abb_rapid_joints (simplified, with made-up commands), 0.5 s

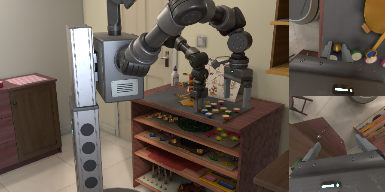R joints -12 127 11 118 -67 30 132, 382 -495 271, 0 0 -100, 0 100 0, 110. L joints 97 6 -120 87 -61 8 108, 537 84 24, 0 0 -100, 89 45 0, 32. Torso joints 631. Base. Camera -263 -1435 619, 29 91 -29, 95 -30 -2
T_ROB_R: MoveAbsJ [-12.2,127.4,10.8,118.3,-67.2,29.6,132.1], v10, fine, tool0;
T_ROB_R: g_MoveTo 110.0;
T_ROB_L: MoveAbsJ [96.8,6.4,-119.9,87.2,-61.2,8.1,107.8], v10, fine, tool0;
T_ROB_L: g_MoveTo 31.5;
Set_torso [631.2];
Set_base [0.0,0.0,0.0];

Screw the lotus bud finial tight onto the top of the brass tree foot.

T_ROB_R: MoveAbsJ [-11.7,127.7,10.8,118.2,-67.5,30.1,131.9], v10, fine, tool0;
T_ROB_L: MoveAbsJ [99.3,6.7,-120.0,88.6,-61.3,9.9,109.1], v20, fine, tool0;
T_ROB_L: g_MoveTo 19.1;
Set_torso [627.6];
Set_base [0.1,0.0,0.0];
